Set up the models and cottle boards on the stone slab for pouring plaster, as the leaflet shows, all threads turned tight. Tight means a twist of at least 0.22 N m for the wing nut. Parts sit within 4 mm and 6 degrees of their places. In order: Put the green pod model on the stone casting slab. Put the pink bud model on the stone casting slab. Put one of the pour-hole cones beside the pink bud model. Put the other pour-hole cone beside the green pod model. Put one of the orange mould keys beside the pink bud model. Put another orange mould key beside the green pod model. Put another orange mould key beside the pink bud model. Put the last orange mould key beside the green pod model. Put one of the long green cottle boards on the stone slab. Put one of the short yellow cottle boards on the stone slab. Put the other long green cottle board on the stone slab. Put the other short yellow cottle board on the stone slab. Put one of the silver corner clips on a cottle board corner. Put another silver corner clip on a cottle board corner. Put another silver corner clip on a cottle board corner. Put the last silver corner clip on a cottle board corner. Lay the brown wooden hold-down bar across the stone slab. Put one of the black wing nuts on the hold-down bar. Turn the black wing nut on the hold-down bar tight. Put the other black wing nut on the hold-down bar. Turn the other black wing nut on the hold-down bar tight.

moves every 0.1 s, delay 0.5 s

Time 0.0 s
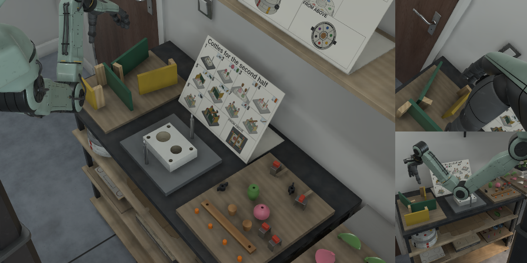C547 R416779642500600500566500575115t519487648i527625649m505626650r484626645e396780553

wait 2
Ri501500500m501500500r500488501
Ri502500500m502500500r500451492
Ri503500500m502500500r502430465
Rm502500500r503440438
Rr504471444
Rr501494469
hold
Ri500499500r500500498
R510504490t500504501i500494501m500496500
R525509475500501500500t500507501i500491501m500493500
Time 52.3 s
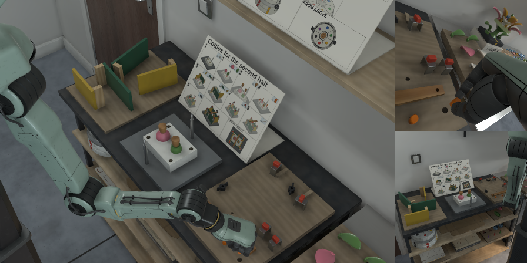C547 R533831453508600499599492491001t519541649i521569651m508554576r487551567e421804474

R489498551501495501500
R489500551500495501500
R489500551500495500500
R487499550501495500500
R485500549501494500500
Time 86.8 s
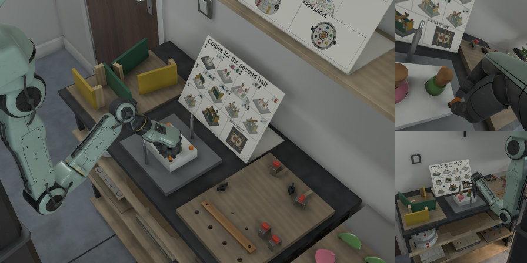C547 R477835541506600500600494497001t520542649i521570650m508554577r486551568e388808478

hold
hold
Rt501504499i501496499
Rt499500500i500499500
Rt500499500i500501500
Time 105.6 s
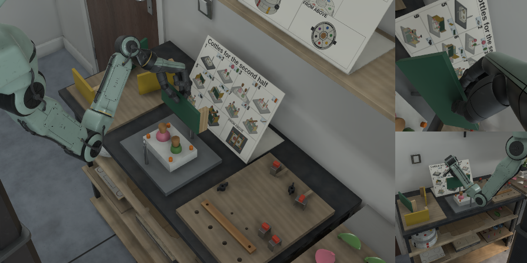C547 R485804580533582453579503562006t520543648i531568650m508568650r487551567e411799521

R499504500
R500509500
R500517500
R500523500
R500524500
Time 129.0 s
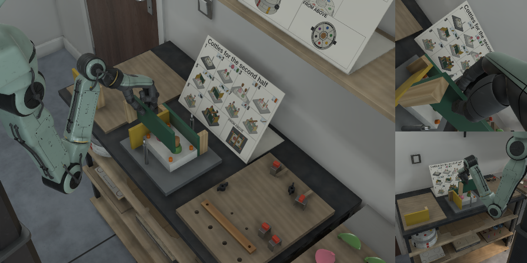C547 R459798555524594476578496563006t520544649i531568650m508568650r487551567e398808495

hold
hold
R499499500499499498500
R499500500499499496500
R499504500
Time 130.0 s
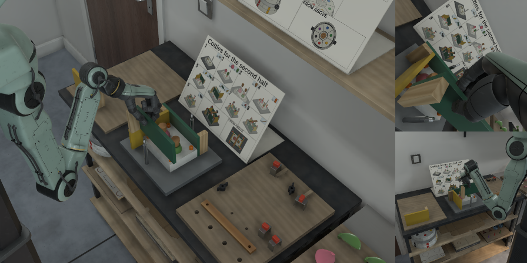C547 R459805554526593474578496562006t520544649i531568650m508568650r487551567e395808489

R500524501
R501524501
R501521503
R501518504
R500515503
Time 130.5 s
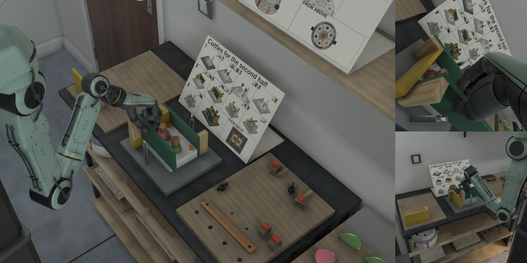C547 R459816553526593473578496562006t520544649i531568650m508568650r487551567e392809482

R500512501
R500508501
R500504500
R500502500
hold
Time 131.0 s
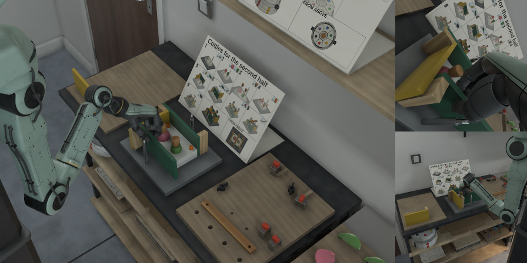C547 R460828555526593473578496562006t520544649i531568650m508568650r487551567e389808477

hold
hold
Rt502517494i498491497m499491496
Rt500502500i500499500m500499500
Rt500499500i500501500m500501500
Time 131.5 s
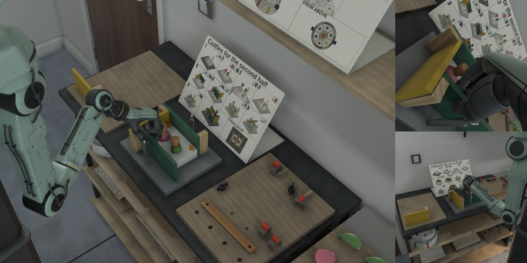C547 R460832555526593474578496562006t520544649i531568650m508568650r487551567e389808476

hold
Rt500500499i500501499m500501499
Ri500501500
Rt500496500i500504500m500504500
Rt500493500i500508500m500508500r500498505
Rt500494500i500506500m500508499r500497508
Rt500497500i500503500m500503500r500497508
Rr500499507
Rt500501500m500498500r500500505
R500495500t500501500
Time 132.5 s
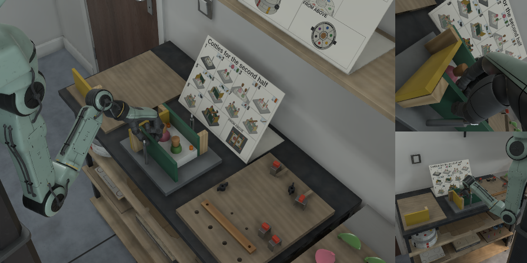C547 R460831555526593474578495562012t520540649i531572650m508572650r487551567e389808476

R500483500
R494474506501500501500t500499500m500501500
R484473517503500503500r500500501
R475479528505500504500
R468489535506500506500
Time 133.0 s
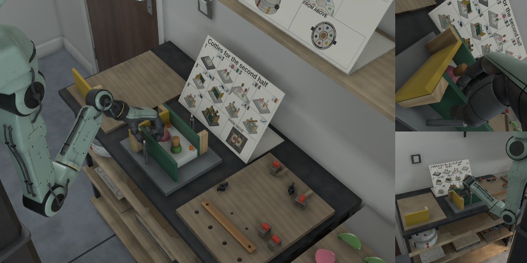C547 R460831555526593474578496562023t519535649i531577650m508577650r487548578e389808476

R465496539507500507500
R464498540507501507500
R464499539508501508500
R464499539509500508500
R464499539509500508500
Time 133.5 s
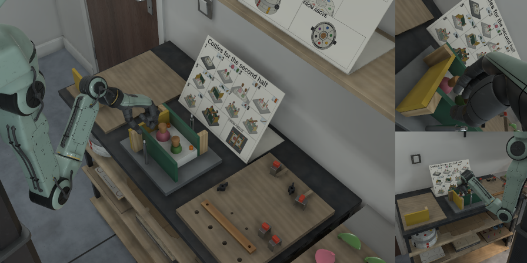C547 R453820562523595478578495562024t519535649i531577650m508578650r487548580e392809483

R464499539509500508500
R464499539509500508500
R465499539509500508500
R464499539509500508500
R464499539509500508500
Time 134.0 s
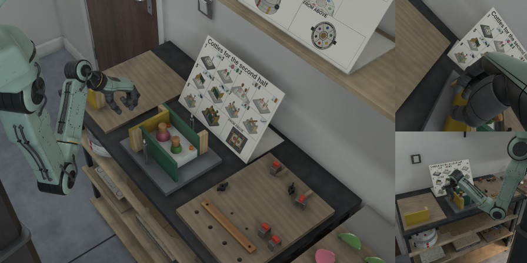C547 R433819584511599492579496561024t519534649i531577650m508578650r487548580e394808495

R464499539509500508500
R464499539509500508500
R465500539508500507500
R465501538508500506500
R470506533507500506500
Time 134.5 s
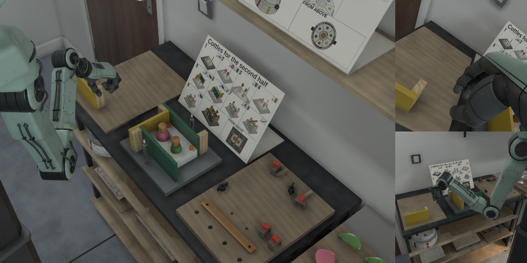C547 R412818607497600508580498560024t519534649i531577650m508578650r487548580e392806506

R480516522505500504500
R489518511504500502500
R496511503
R500503500501500501500
hold
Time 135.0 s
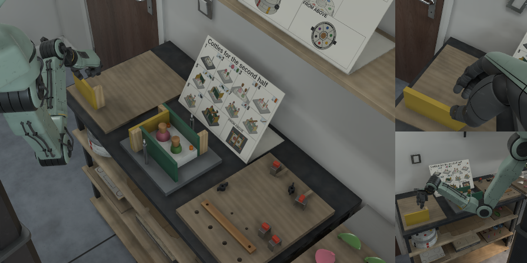C547 R392818629484596522580500560024t519534649i531577650m508578650r487548580e388802518

hold
R501509500
R502518500
R502518500
R501515500
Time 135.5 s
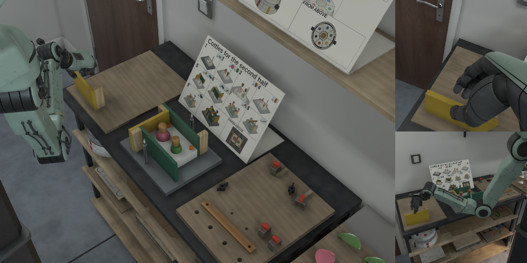C547 R385824635480594527580500559024t519534649i531577650m508578650r487548580e386802519

R500513500
R500510499
R500505499
hold
hold
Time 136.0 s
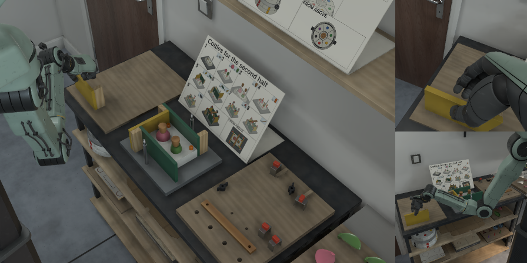C547 R386829635480594527580500559024t519534649i531577650m508578650r487548580e387802517

Rt500502500i500498500m500498500
Rt500505500i500495500m500495500
Rt500505500
Rt500505500i499495500m500495500
Rt500504500i499495500m500495500
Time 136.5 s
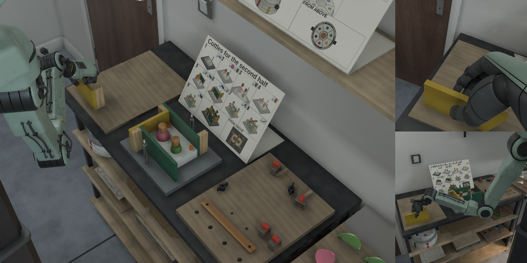C547 R386834635480594527580500559024t519534649i531577650m508578650r487548580e387803516

Rt500504500i500495500m500495500
Rt500504500i500494500m500495500
Rt500505498i500497499m500498499
Rt502518494i498492497m499493496r500501497
Rt503529488i497488494m499489493r500500496
Rt504531487i497486494m499486493
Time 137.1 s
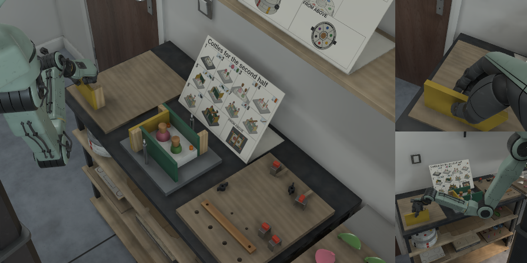C547 R386834635480594527580500559011t520541649i531571650m508571650r487548580e387803516

Rt504531487i497485494m499486493r500500497
Rr500500497
Rt504530488r500500497
Rr500500497
R500499500r500501497
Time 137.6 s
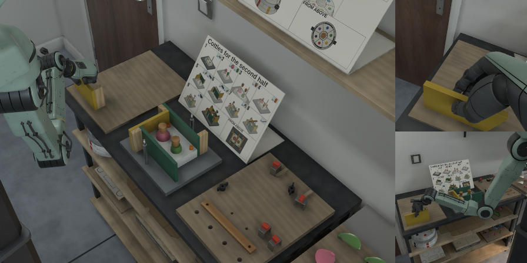C547 R386834635480594527580500559006t519543648i530568650m508569649r487549577e387803516

R500495500
R500488500r500501497
R500475500
R500463500
R501454499r500501498
